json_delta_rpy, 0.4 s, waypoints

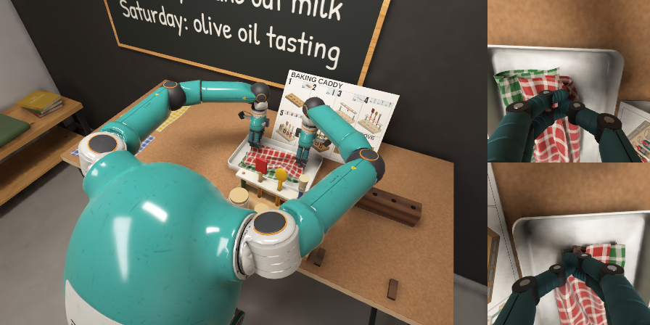R 595 -135 54, 0 0 -100, -100 -4 0, 0, tips 0 1 142, 12 0 142, -12 11 147. L 587 60 56, 0 0 -100, 100 3 0, 0, tips 0 -5 140, 12 -9 145, -12 -6 144. Base. Camera -195 -326 828, 61 35 -71, 50 -87 0

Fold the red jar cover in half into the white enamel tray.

{"right": {"position": {"x": -10.2, "y": 0.4, "z": 14.4}, "rotation": {"roll": 0.0, "pitch": 0.1, "yaw": 0.0}, "thumb": {"thumb_x": 0.0, "thumb_y": 18.3, "thumb_z": -12.2}, "index": {"index_x": 0.0, "index_y": -10.1, "index_z": -5.5}, "middle": {"middle_x": 0.0, "middle_y": -23.4, "middle_z": -11.8}}, "left": {"position": {"x": -11.7, "y": -0.4, "z": 17.2}, "rotation": {"roll": 0.1, "pitch": 0.5, "yaw": 0.0}, "thumb": {"thumb_x": 0.0, "thumb_y": -16.3, "thumb_z": -11.5}, "index": {"index_x": 0.0, "index_y": 16.4, "index_z": -8.6}, "middle": {"middle_x": 0.0, "middle_y": 14.5, "middle_z": -7.6}}, "base": {"forward": 0.0, "left": 0.1, "turn_left": 0.0}}
